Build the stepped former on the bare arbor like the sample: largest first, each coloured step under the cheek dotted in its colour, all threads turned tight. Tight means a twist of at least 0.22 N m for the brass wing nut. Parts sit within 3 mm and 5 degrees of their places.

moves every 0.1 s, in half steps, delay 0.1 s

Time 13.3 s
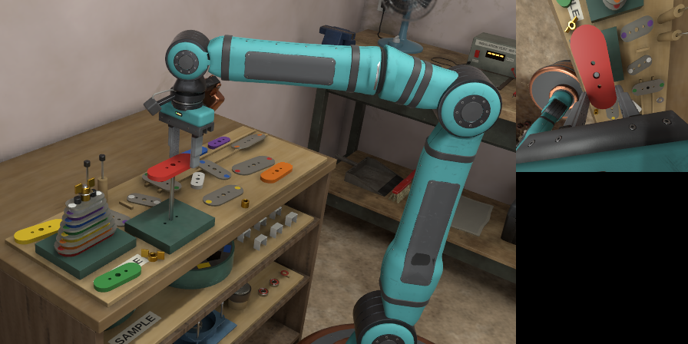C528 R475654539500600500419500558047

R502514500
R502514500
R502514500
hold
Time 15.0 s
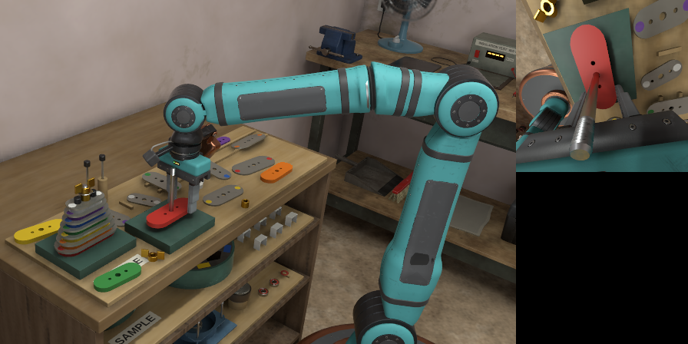C528 R475683539500600500419500558047

R502504500500500500508
hold
hold
hold
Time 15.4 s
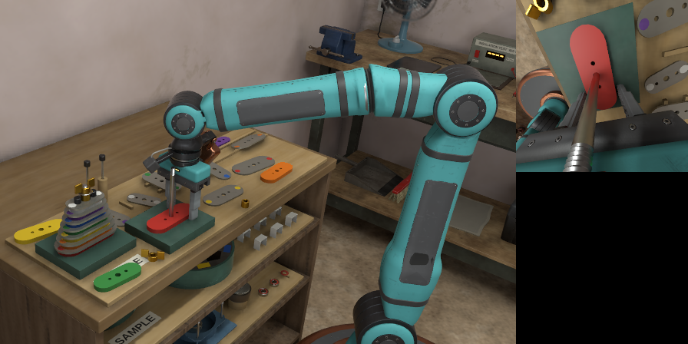C528 R475686539501600500419500558055

hold
R502478500
R504456502500500502509
R509428512
R519418529
R539440564500502500500
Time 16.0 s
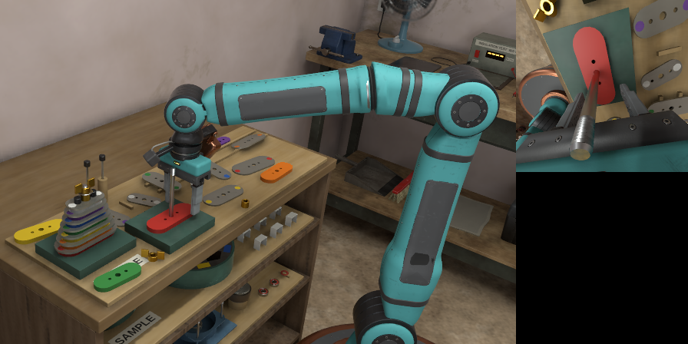C528 R476681540500600500419500558064

R559474599500506500500
R572504625500508500500
R577518636500508500500
R579520638500508500500
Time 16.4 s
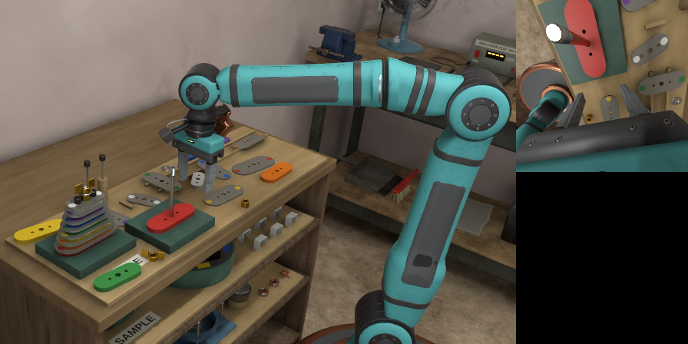C528 R483674553500600500420500560064

R581522638502508500500
R581522638
R581522638502506498500
R579520638502508498500
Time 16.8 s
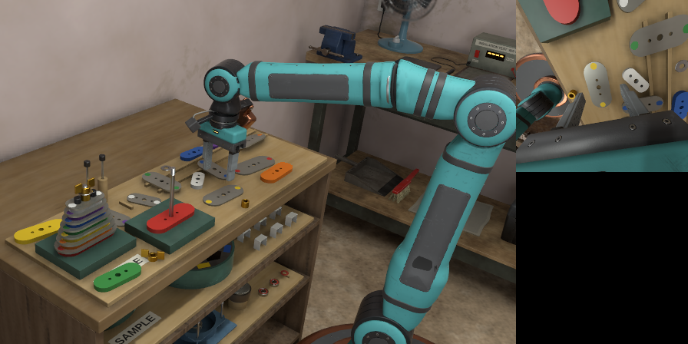C528 R495678575499600499423500563064

R579520638502508498500
R579522638502508500500
R579522638502508500500
R576520630
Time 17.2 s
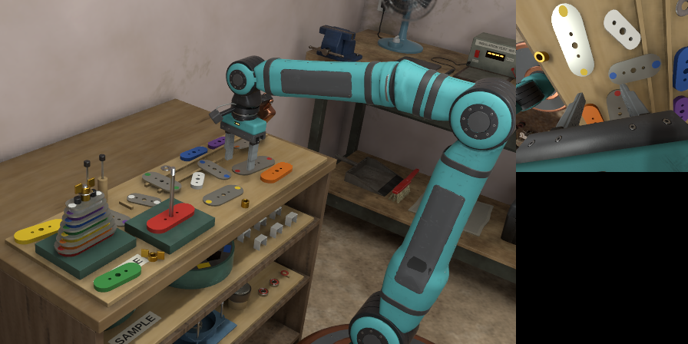C528 R508681597500600499425501566064

R570518619502506498500
R557514595
R541512570504504498500
R524506541
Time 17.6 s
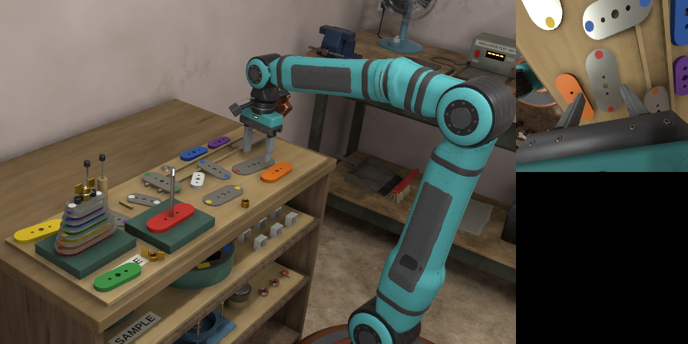C528 R519684617500600499427501569064

R513502519502502500500
hold
hold
hold
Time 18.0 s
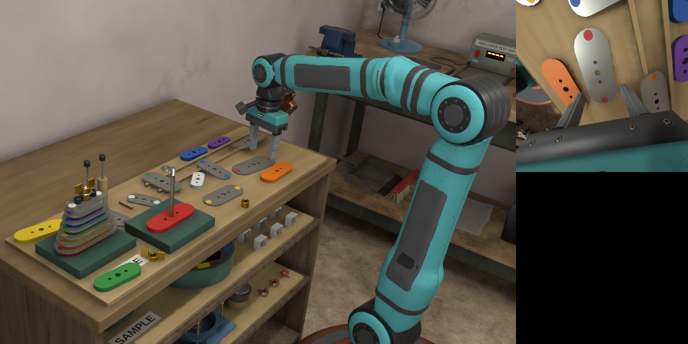C528 R522685622500600500428500570064

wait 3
R500498496
hold
hold
R500498498
hold
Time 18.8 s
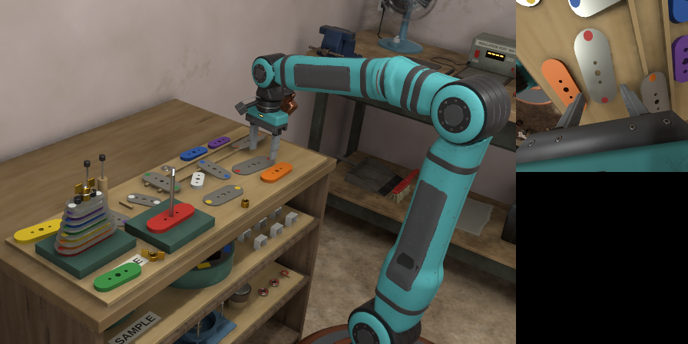C528 R522685622500600500428500570064

hold
R500516498
R502532498
R502540498
R502536500
hold
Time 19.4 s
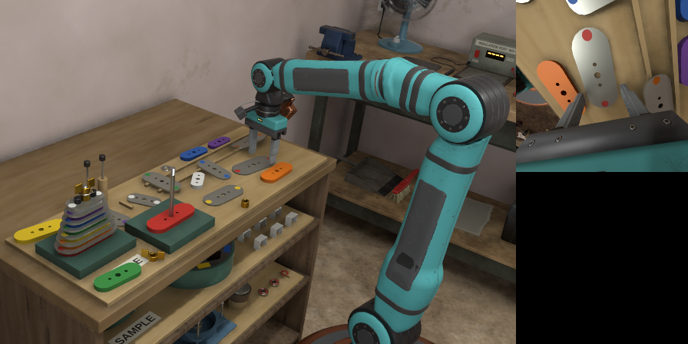C528 R522689622500600500428500570064

R500510500
hold
R500500498502500500486
R502498498
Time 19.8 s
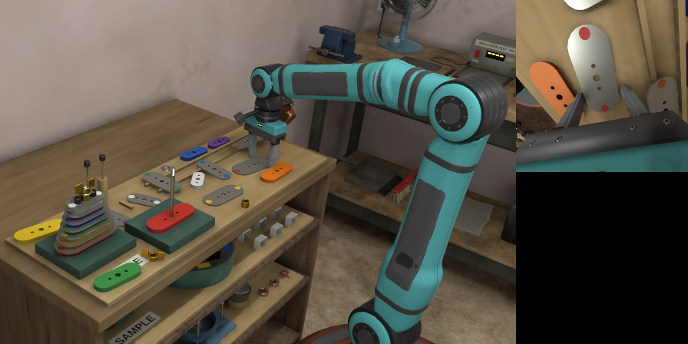C528 R521692622500600500428500570064

R502498498500500500500
hold
hold
hold
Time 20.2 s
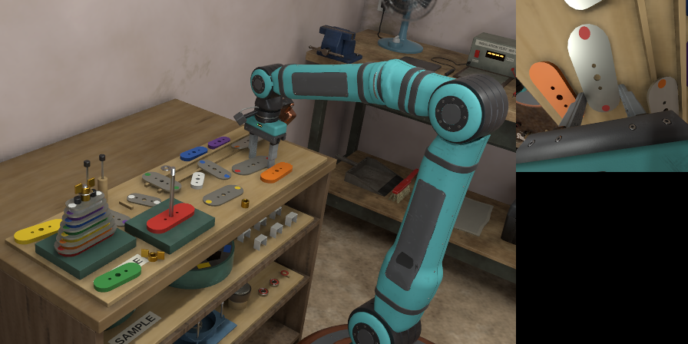C528 R522692622500600500428500570059

R500478496
R495458488
R480440463500498500500
R465432434500496500500
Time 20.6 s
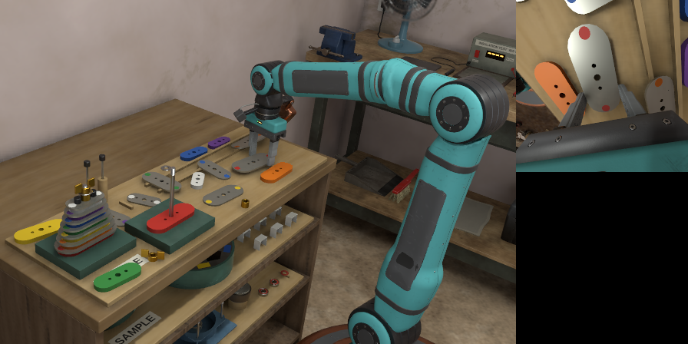C528 R521689621500600500428500570059

R447428404500494500500
R438426385500494500500
R432426375500494502500
R430428371498492502500
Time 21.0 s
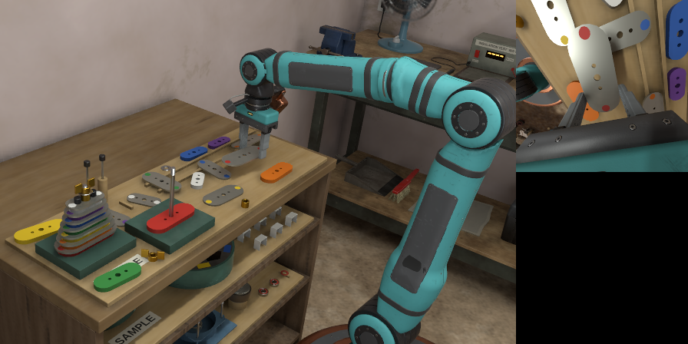C528 R513678607501600501426500568059

R430428369498492502500
R430428369498492500500
R430428369498494500500
R430428369498492500500
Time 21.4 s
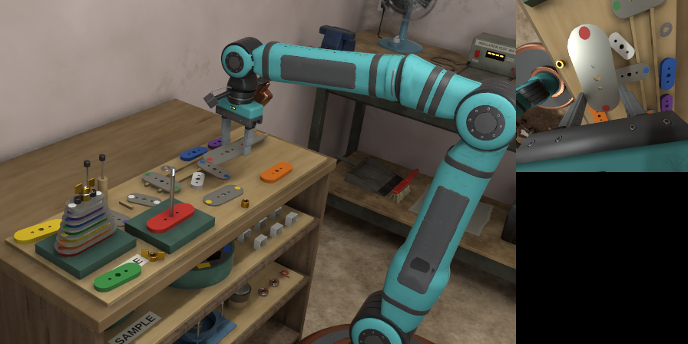C528 R501666586500600501424500565059

R430428369
R430430371498492502500
R432440373498492502500
R434452377
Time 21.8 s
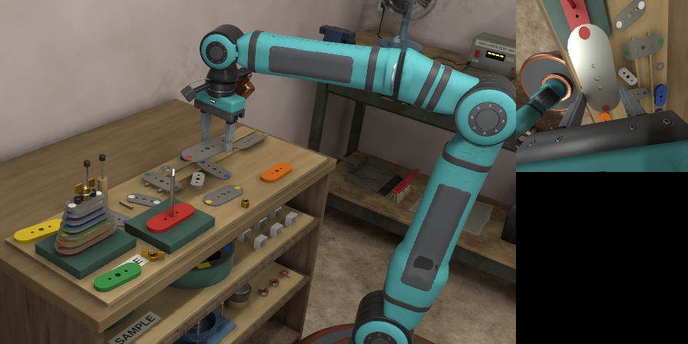C528 R490655565500600501421500562059

R438470385498494500500
R443484397498494500500
R454494412
R462500428498496500500
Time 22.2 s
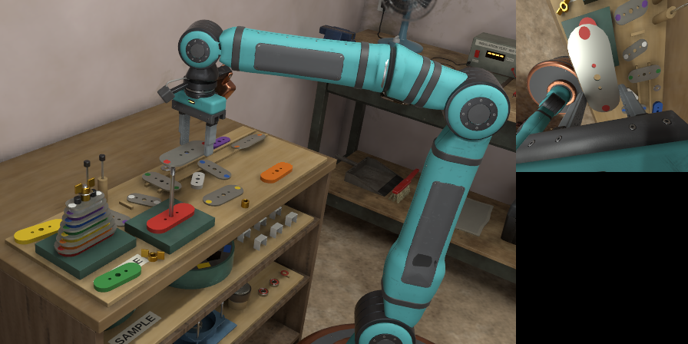C528 R480651547500600501419500559059

R473506447
R482510465
R491510480
hold
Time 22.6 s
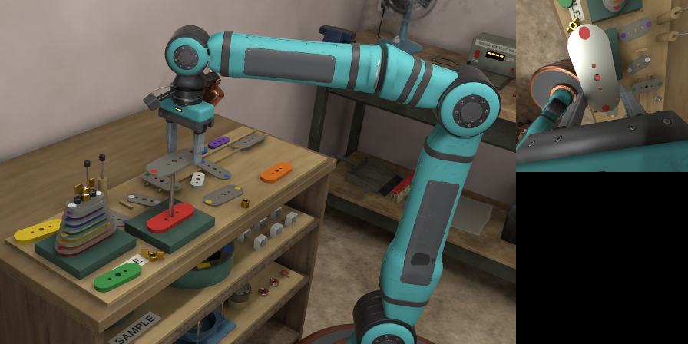C528 R475652539501600500418500558059

hold
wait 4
R504496502
hold
hold
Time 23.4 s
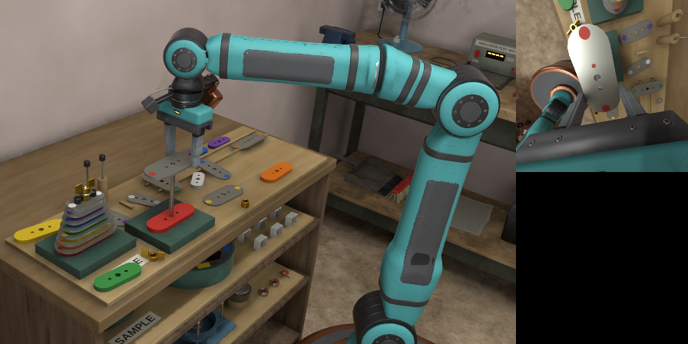C528 R474653538500600500418500558059

hold
hold
R504502502
R504506502
R504510502
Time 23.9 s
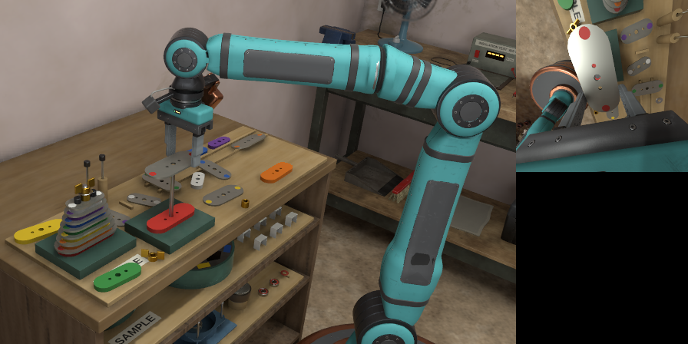C528 R475653539500600500418500558059

R502510500
hold
hold
hold
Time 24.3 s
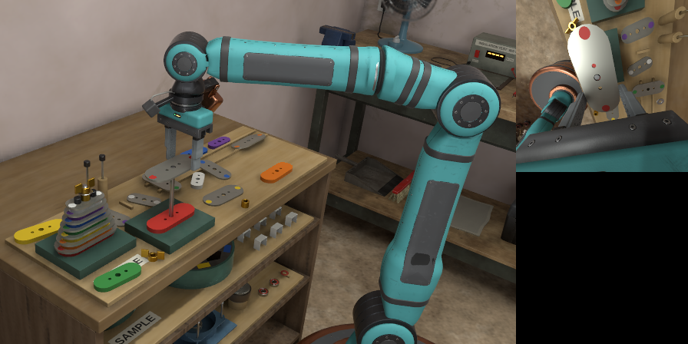C528 R475655539500600500418500558059

hold
R502502500
R502508500
R502512500
R504514500
R504514500
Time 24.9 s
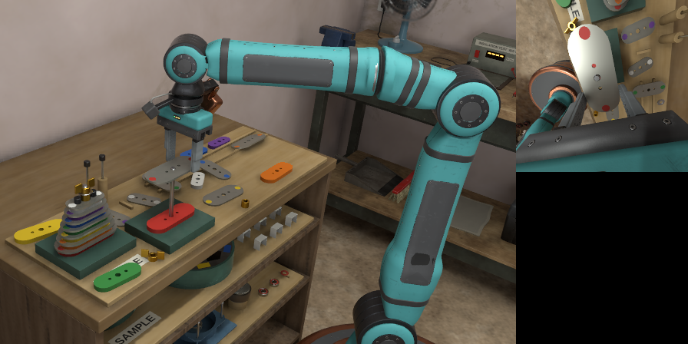C528 R474656539500600500418500558059

R504514500
hold
hold
hold
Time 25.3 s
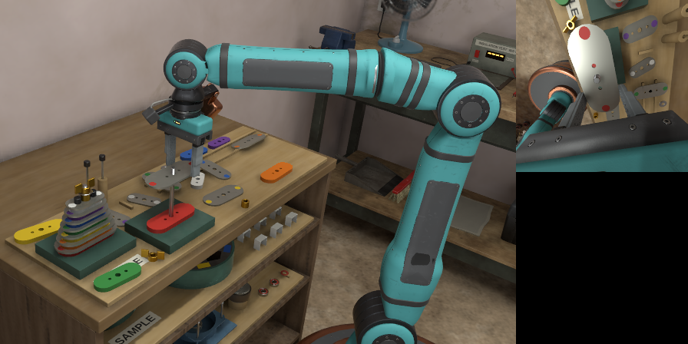C528 R475659539500600500418500558059

hold
R502516500
R502538500
R502568500
R502588500
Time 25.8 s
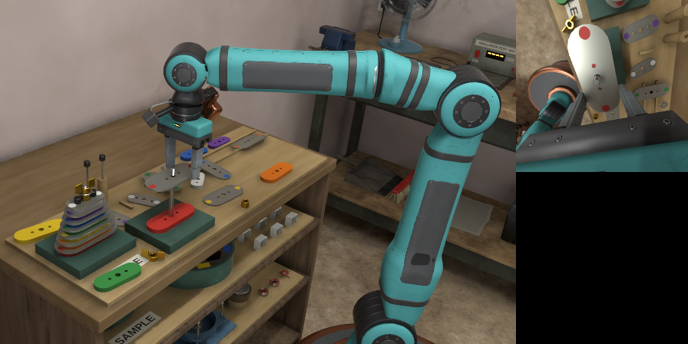C528 R475661539500600500418500558059

R502596500
R502594500
R504576500
R504556500
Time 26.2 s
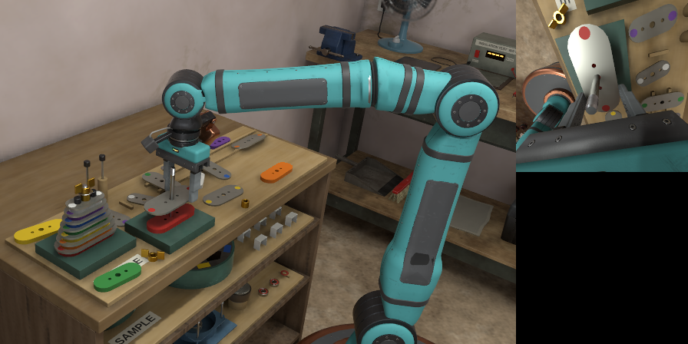C528 R474676539501600500418500558059

R504532500
R502516500500500502510
R502506500500500502508
hold
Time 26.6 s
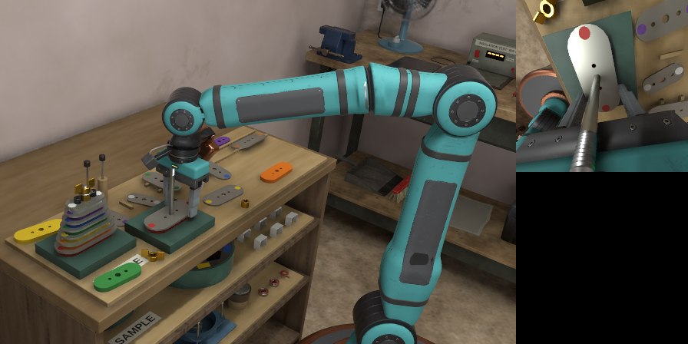C528 R475684539500600500418500558062

hold
hold
hold
R502476500
R504456504500500500487
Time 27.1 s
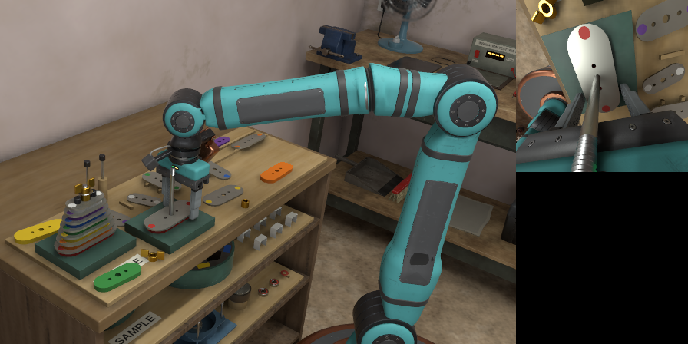C528 R475684539500600500418500558067

R515434517
R532430536
R557450567
R581480594
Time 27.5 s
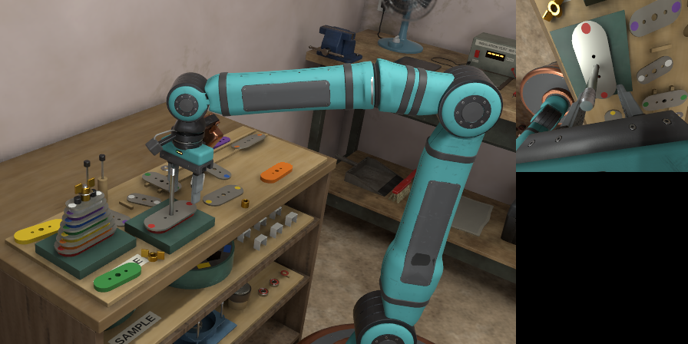C528 R477675542500600500418500558054

R596504613500498500500
R602516621
R602518623
R602518623
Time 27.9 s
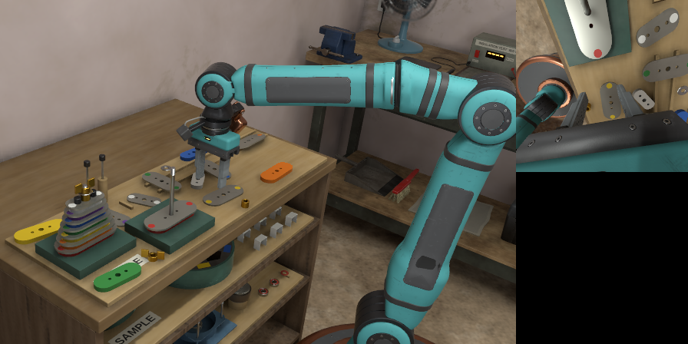C528 R492675559500600499418500557054

R604518623
R604518623
R604520623
R604520623
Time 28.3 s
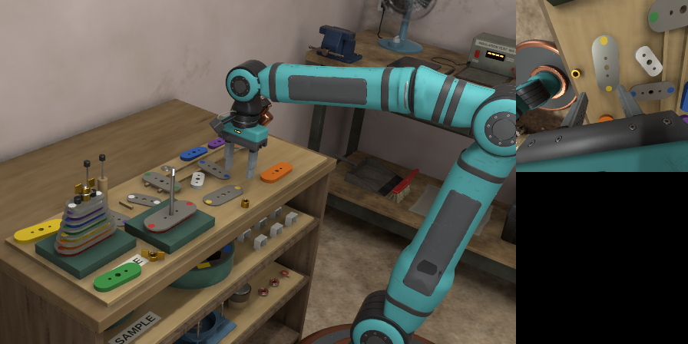C528 R508678579499600499418500557054

R604520623
R602518623
R596518615
R587516606
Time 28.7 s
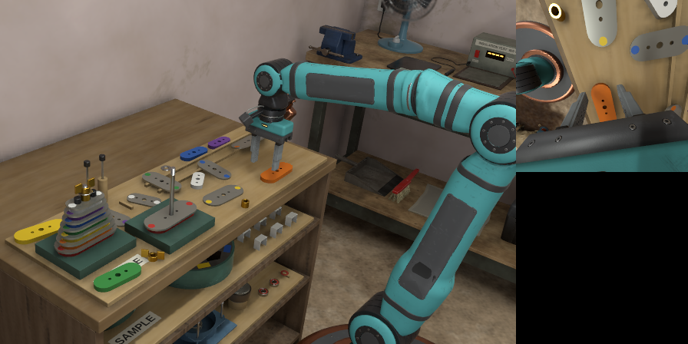C528 R524681599499600499418500557054

R572512585
R555508563
R534504538
hold
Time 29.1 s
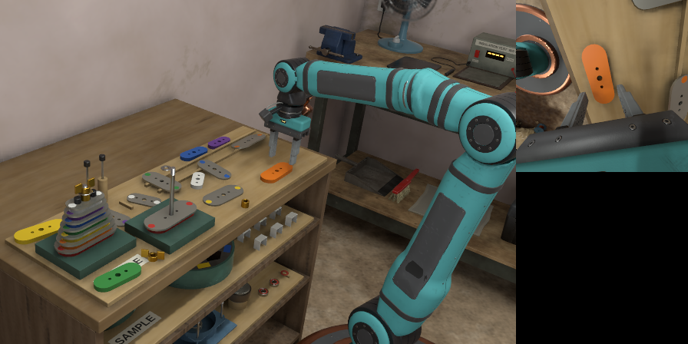C528 R535684613499600499418500557054

hold
hold
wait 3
R500498498
R500498496
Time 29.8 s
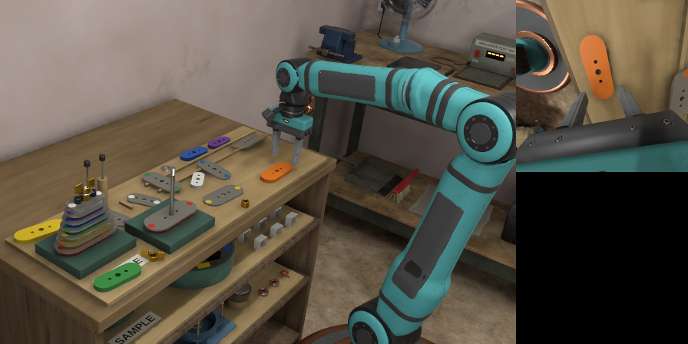C528 R536684614500600500418500557054

hold
R500498498
hold
hold
R500518498
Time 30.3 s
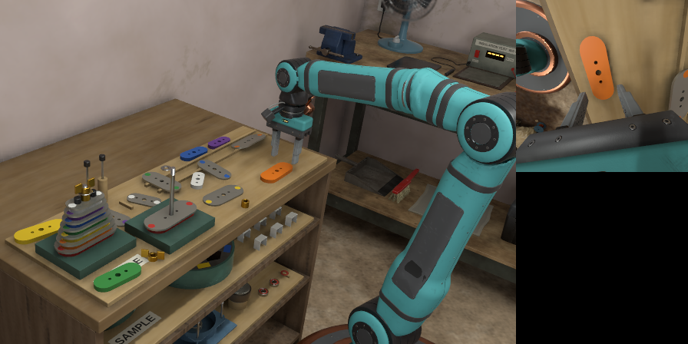C528 R536684614500600500418500557054

R500536498
R500546498
R502540500
R502524498
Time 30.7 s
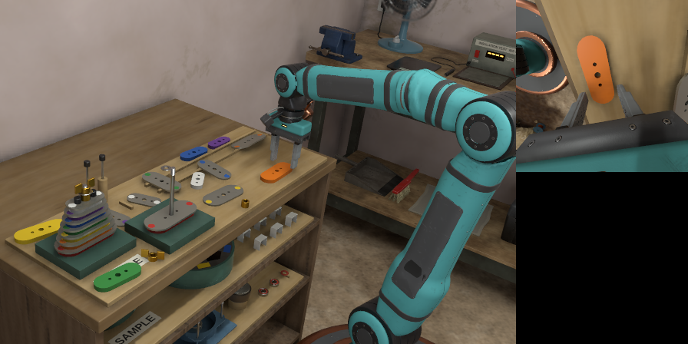C528 R536688614500600500418500557054

hold
hold
R502498498500500500483
hold
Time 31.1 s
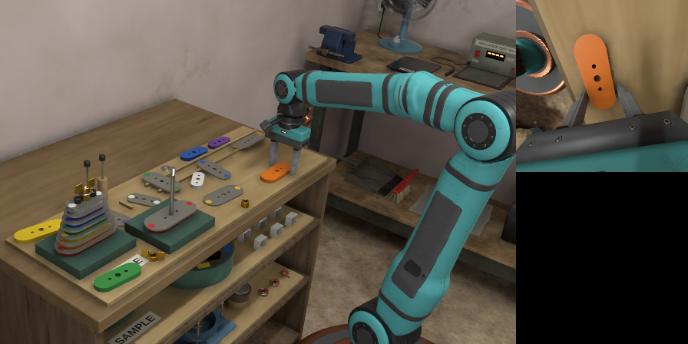C528 R536691614500600500418500557054

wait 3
R502498500500500500490
hold
hold
R496480492
R487462483
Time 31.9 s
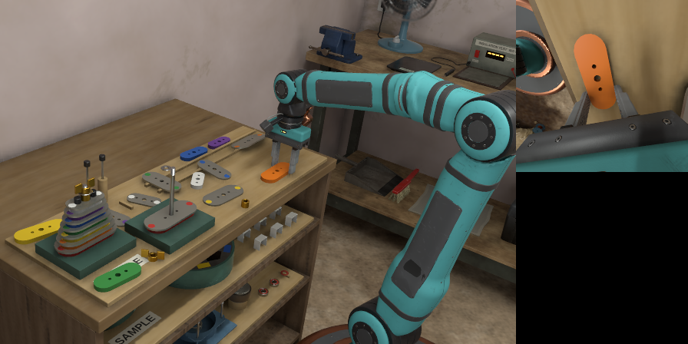C528 R536691614500600500418500557044

R468446458
R447438435
R427434409
R417430396
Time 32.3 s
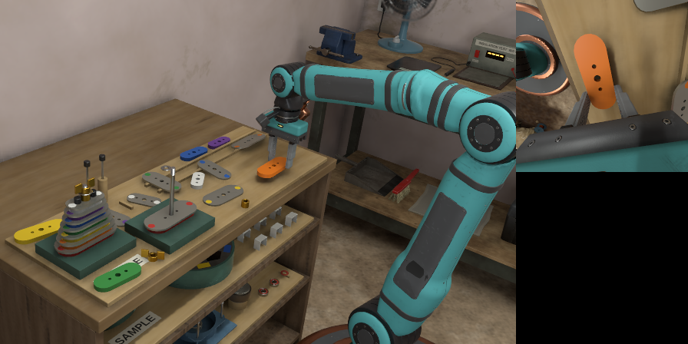C528 R532685609500600500418500557044

R412428388
R410428384
R408428384
R408428384
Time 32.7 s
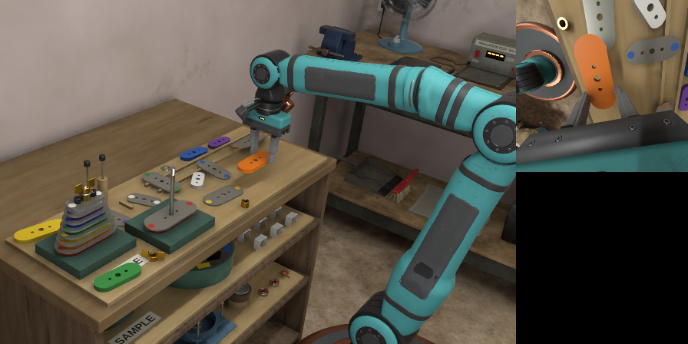C528 R518674592501600501418500557044

R408428384
R408428384
R408428384
R408428384
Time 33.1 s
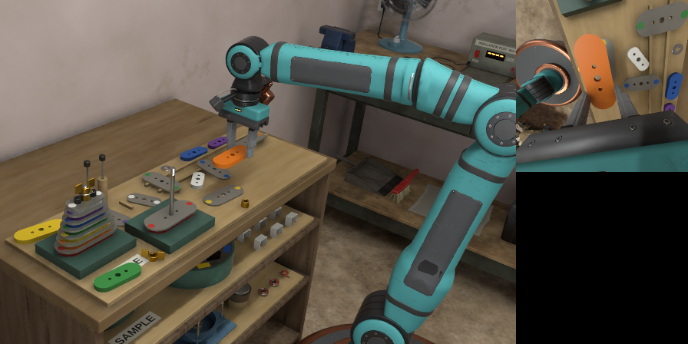C528 R503662574500600501418500557044

R410436386
R413446390
R419464398
R427480407
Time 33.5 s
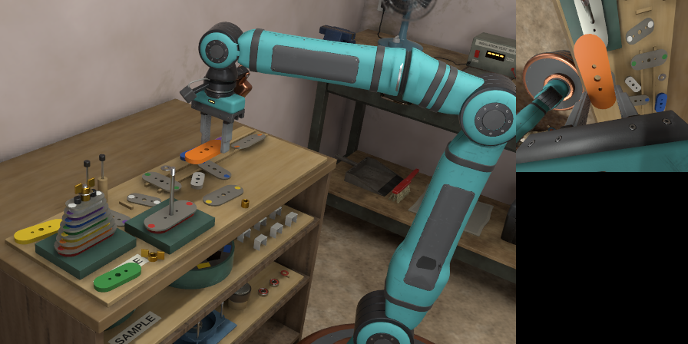C528 R489652556500600501418500557044

R440494421
R451502436
R464506454
R476510469
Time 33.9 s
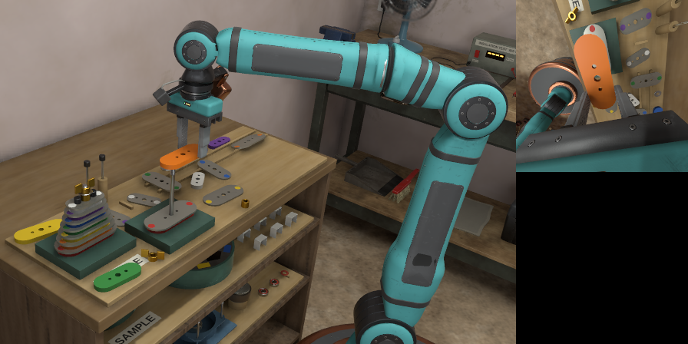C528 R478650542500600501418500557044

R489508483
hold
hold
hold
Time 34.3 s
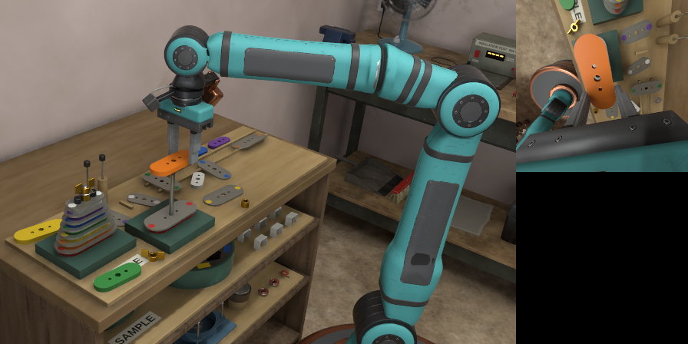C528 R475652538500600500418500557044

R502498500
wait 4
R504498502
hold
hold
hold
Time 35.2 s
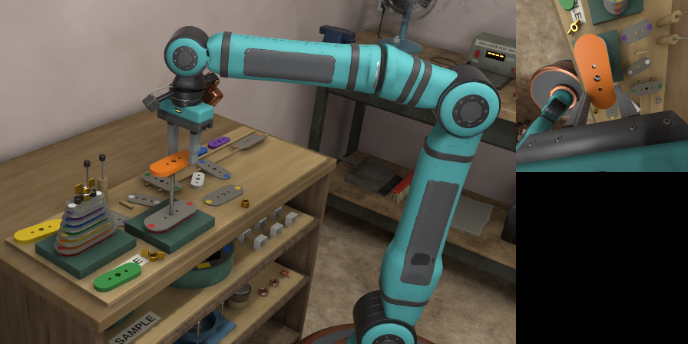C528 R475652538500600500418500557044

hold
R502500500
R502504500
R502508500
R502510500
hold
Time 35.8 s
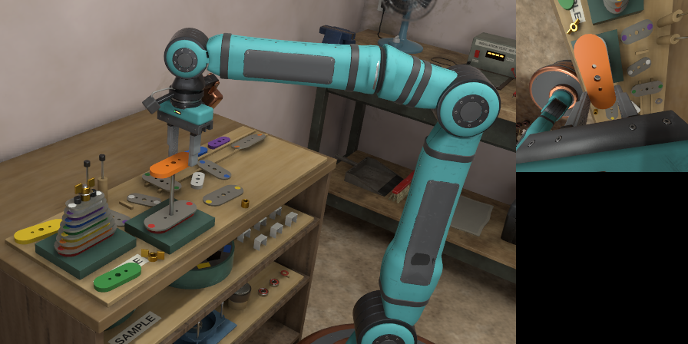C528 R475653538500600500418500557044

hold
hold
R504498500
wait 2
R502502500
R502508500
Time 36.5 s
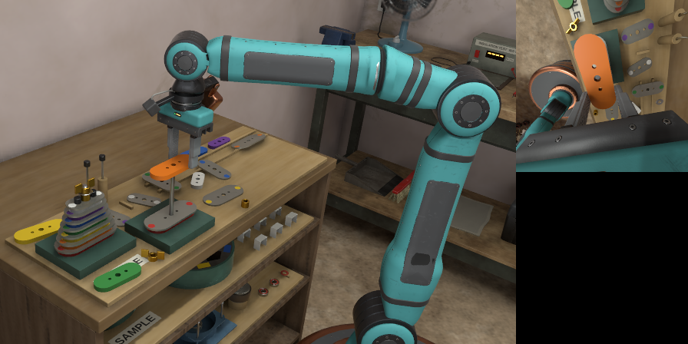C528 R475654538500600500418500557044

R502512500
R502514500
R504514500
R504514500
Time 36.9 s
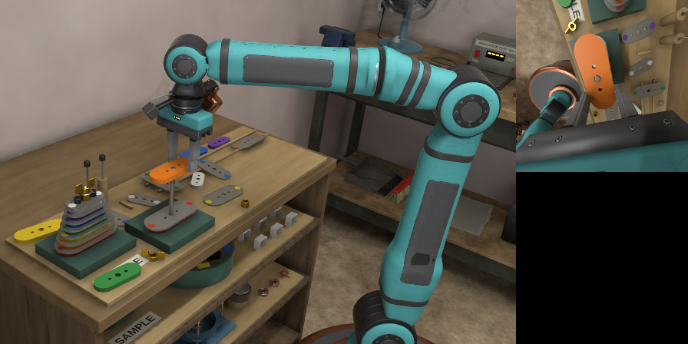C528 R474656538500600500418500557044

hold
hold
R502498500
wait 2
R502516500
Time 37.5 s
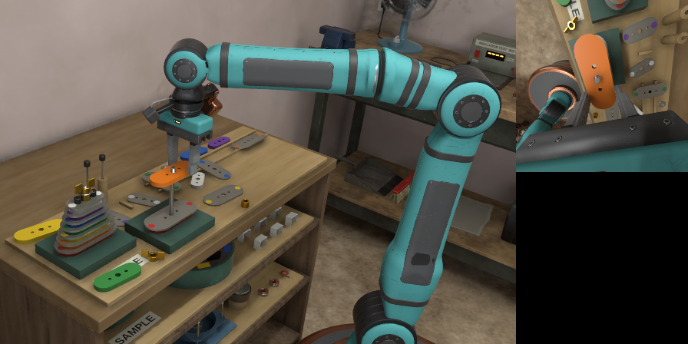C528 R475658538500600500418500557044

R502536500
R502564500
R502584500
R502594500
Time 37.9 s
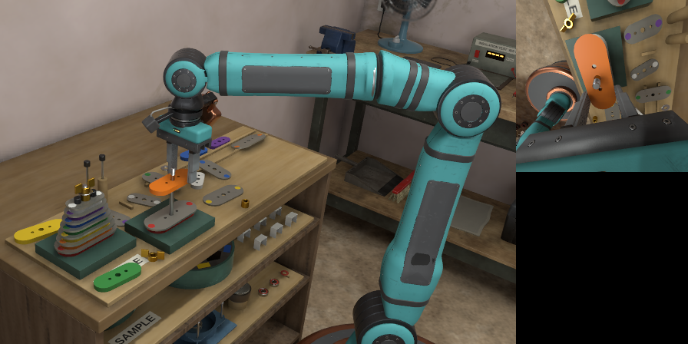C528 R474665538500600500418500557044

R504592500
R504574500
R504554500
R502530500
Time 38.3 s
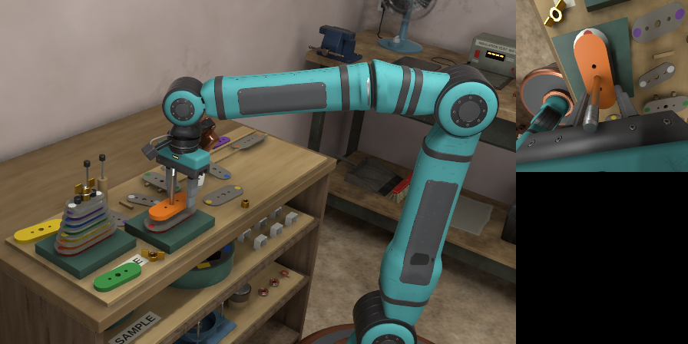C528 R475679538500600500418500557044

R502516500500500500510
R502504500500500500508
hold
hold
